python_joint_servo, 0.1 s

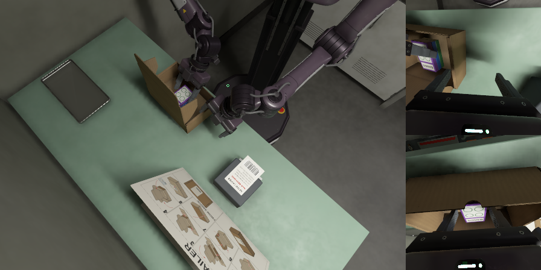R joints 17 56 -80 114 21 -66 83, 377 -218 51, 53 -18 -83, 34 94 0, 69. L joints 6 -9 -19 85 -47 -76 46, 448 -62 87, 12 -34 -93, 36 89 -28, 100. Torso joints 866. Base. Camera 768 60 902, -30 -15 -94, -47 88 1
right.servo_j([0.296, 0.975, -1.401, 1.983, 0.368, -1.150, 1.451])
right.gripper.move(0.069)
left.servo_j([0.103, -0.149, -0.325, 1.490, -0.813, -1.322, 0.799])
left.gripper.move(0.100)
torso.move(0.866)
base.move(0.000, 0.000, 0.000)

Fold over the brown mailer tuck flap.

right.servo_j([0.292, 1.004, -1.384, 2.041, 0.362, -1.180, 1.446])
